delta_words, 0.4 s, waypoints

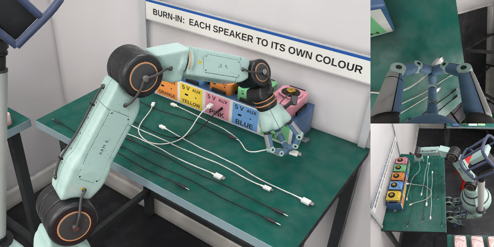R 298 769 1043, 46 86 -21, 4 -25 -97, 1, tips 0 -9 132, 6 3 131, -8 5 132. Base. Camera 828, 0 54 84, 100 -1 0

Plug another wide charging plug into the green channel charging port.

R left 27 up 17 away 22 ccw 15 tipleft 2 close 1t500505497i496498497m506496495 B500500500
